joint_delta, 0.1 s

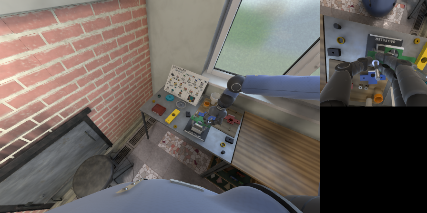R joints 93 61 -116 120 -67 -9 82, 587 -363 952, -1 5 -100, 43 90 4, 3, tips 0 -14 176, 15 13 178, -15 12 178. Torso joints 864. Base. Head 2 50. Camera 133 -6 1675, 64 3 -77, 4 -100 -1

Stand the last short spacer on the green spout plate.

R496501500500504494498497t500509496i500491496m500494497 B500500500
